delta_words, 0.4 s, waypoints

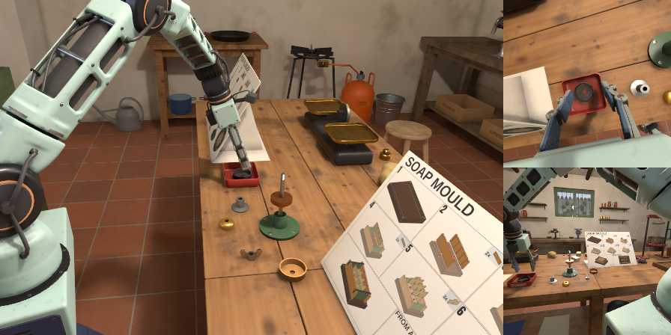R -13 494 984, 33 94 6, 16 0 -99, 65. Camera 577, 1 47 88, 100 -3 0

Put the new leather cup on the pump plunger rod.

R right 39 up 93 near 130 ccw 1 tipleft 1 open 14
